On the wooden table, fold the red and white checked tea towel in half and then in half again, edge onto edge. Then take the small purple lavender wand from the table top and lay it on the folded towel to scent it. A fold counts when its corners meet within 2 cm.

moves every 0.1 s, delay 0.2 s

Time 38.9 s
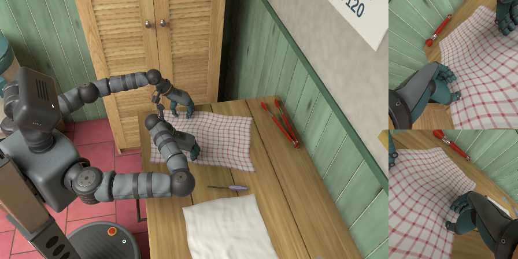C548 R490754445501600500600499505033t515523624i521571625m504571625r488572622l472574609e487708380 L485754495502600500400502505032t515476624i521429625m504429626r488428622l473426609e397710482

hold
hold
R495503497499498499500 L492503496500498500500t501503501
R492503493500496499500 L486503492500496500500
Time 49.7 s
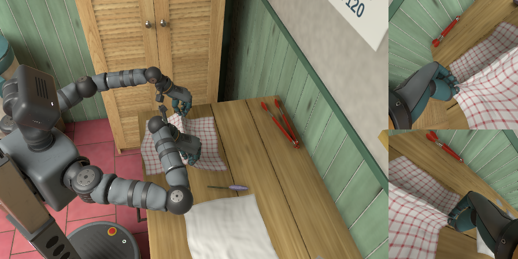C548 R494742432500600500599500510000t513532624i518546624m505548625r487547622l472549609e486705365 L486743488500600500400500490000t517464624i522448625m505452626r487453622l473451609e396703482

hold
L498500500
R499501500 L498501500
R499507500 L498508499
R498514500 L498515499
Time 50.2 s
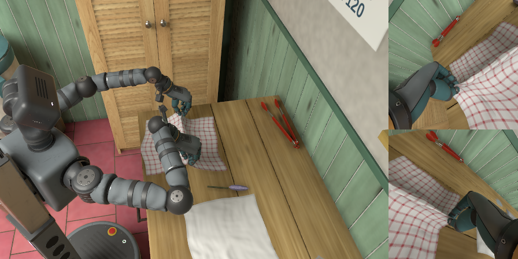C548 R494743432500600500599500510000t513532624i518546624m505548625r487547622l472549609e486705365 L486743488500600500400500490000t517463624i521448625m505452626r487453622l473451609e396703483

R498517500 L498517500
R498515500 L497515500
R499512500 L497512499
R499509499 L498509499
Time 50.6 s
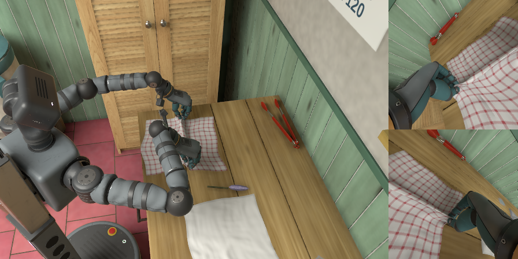C548 R494749432500600499599500510000t513532624i518546624m505548625r487547622l472549609e486707365 L486750488500600500400500490000t517463624i521448625m505452626r487453622l473451609e395707483

R499506499 L498508500
hold
hold
hold
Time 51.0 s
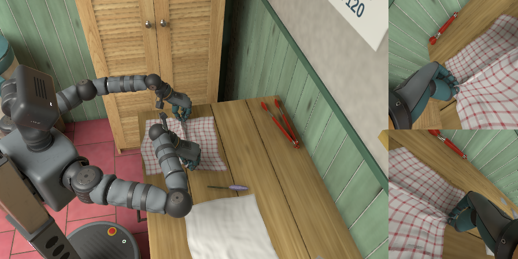C548 R494752432500600500600500510000t513533624i517547624m505548625r487547622l472549609e485708365 L486750487501600500400501490000t517464624i521448625m505452626r487453622l473451609e396707483

hold
hold
hold
hold
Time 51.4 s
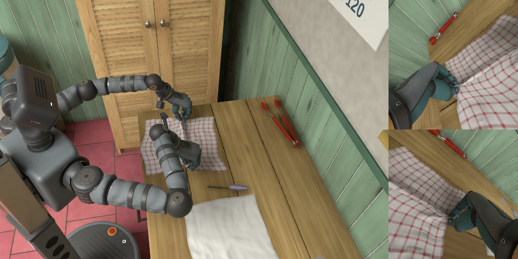C548 R494752432500600500600500510000t513533624i517547624m505548625r487547622l472549609e485708365 L487750487501600500400501490000t517464624i521448625m505452626r487453622l473451609e396707483

R498498500 L496505501
R498497500t503515495i503495498m499500499r499505501l499505501 L496504501t500485495i499506498m499502498r499496500l498495501
Rt502499499i503510502m499511500r499516501l498518502 Lt499501499i500492500m499488500r499483502l498487501
Rt501484501i502529502m499530502r500525501l499526501 Lt498514501i500484501m499474502r499473502l499476500
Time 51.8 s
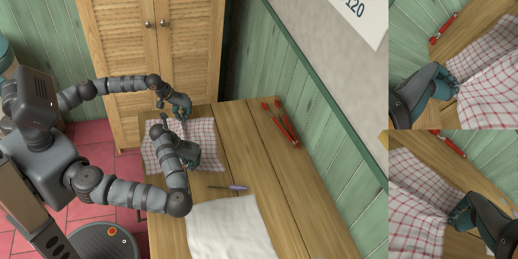C548 R494752432500600499600500510000t514533624i518547624m505549626r487548622l472550610e486708365 L486750487500600500400500490000t517463624i521448625m505452626r487452622l472450610e396707483

Rt501481501i501532501m500526501r500524500l501522499 Lt498519501i500480500m500480500r500482500
R499498499m500514499r501513499 Lt499517501i500483500m500488499r502494498l501489499
Rm500507498r501509498l502508498 Lt500507500i500492500m500495499r501496498l501494499
Rm500504499 Lm500496500
